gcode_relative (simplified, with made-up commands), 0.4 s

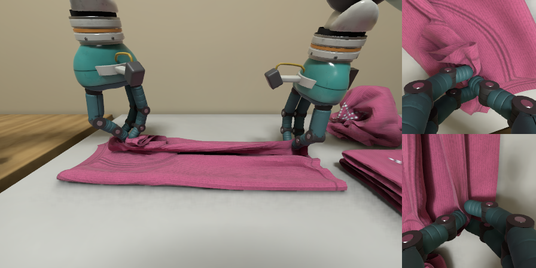R 489 -183 36, 24 0 -97, 97 -1 24, 0, tips 0 -10 144, 12 3 146, -12 1 146. L 483 138 54, 18 0 -98, -71 69 -13, 0, tips 0 8 145, 12 -4 147, -12 3 144. Base. Head 0 23. Camera 192 0 172, 92 0 -39, 0 -100 0

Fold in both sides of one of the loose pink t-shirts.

T1 G91 G1 X-0.6 Y0.6 Z-1.2 A0.0 B-0.5 C0.0 S0.4
T2 G91 G1 X-1.2 Y0.1 Z-3.1 A0.0 B-0.2 C-1.4 S0.3
